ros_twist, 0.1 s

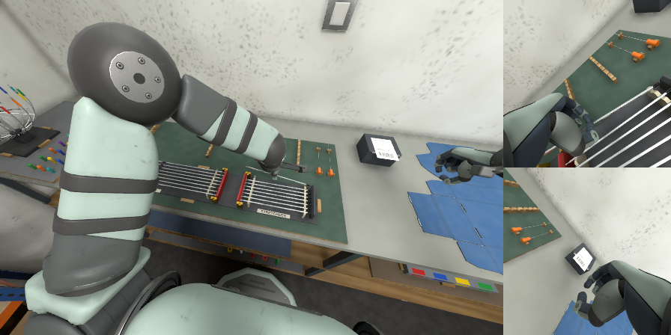R 470 -404 205, 0 1 -100, 100 -1 0, 3, tips 15 28 91, 15 50 91, 5 36 62, -8 34 55. L 475 5 78, -12 -12 -99, -98 -13 13, 0, tips 14 -33 91, 16 -44 93, 6 -37 59, -8 -34 53. Base. Head 12 52. Camera 127 13 557, 60 13 -79, 21 -98 0

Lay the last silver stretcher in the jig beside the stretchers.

right_twist: {linear: {x: 0.000, y: 0.000, z: 0.000}, angular: {x: 0.00, y: 0.00, z: 0.00}}
right_gripper: {position: 0.002}
right_thumb: {thumb_x: 0.000, thumb_y: 0.000, thumb_z: 0.000}
right_index: {index_x: 0.000, index_y: 0.000, index_z: 0.000}
right_middle: {middle_x: 0.000, middle_y: 0.000, middle_z: 0.000}
right_ring: {ring_x: 0.000, ring_y: 0.000, ring_z: 0.000}
left_twist: {linear: {x: -0.003, y: -0.003, z: -0.008}, angular: {x: -0.13, y: 0.02, z: 0.00}}
left_gripper: {position: 0.000}
left_thumb: {thumb_x: 0.000, thumb_y: 0.000, thumb_z: 0.000}
left_index: {index_x: 0.000, index_y: 0.000, index_z: 0.000}
left_middle: {middle_x: 0.000, middle_y: 0.000, middle_z: 0.000}
left_ring: {ring_x: 0.000, ring_y: 0.000, ring_z: 0.000}
cmd_vel: {linear: {x: 0.000, y: 0.000}, angular: {z: 0.00}}
head: {pan: 0.00, tilt: 0.00}
